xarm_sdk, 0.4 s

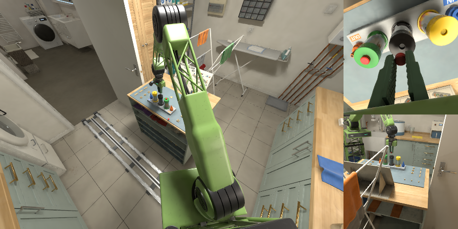R 908 170 1026, -1 0 -100, 80 61 -1, 17. Base. Head -8 50. Camera 17 185 1758, 64 -9 -77, -14 -99 0
arm.set_servo_cartesian([907.7, 170.1, 1026.3, -179.7, -0.2, 127.3])
arm.set_gripper_position(135)
base.move(0.0, 0.0, 0.0)
head.move(-7.9, 49.9)

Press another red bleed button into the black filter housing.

arm.set_servo_cartesian([909.4, 171.6, 1012.6, -180.1, -0.1, 127.2])
arm.set_gripper_position(0)
base.move(-0.1, 0.0, 0.0)
head.move(-7.8, 50.0)
